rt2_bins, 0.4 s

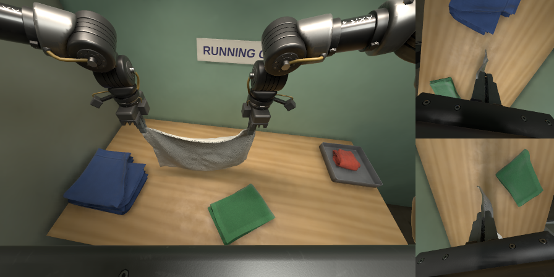R 489 -155 1178, 0 0 -100, -100 0 0, 3. L 489 229 1188, 0 0 -100, 100 0 0, 4. Base. Head 0 52. Camera 127 0 1588, 62 0 -78, 0 -100 0

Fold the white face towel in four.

0 128 128 125 128 128 128 244 128 128 125 128 128 128 243 128 128 128 128 128
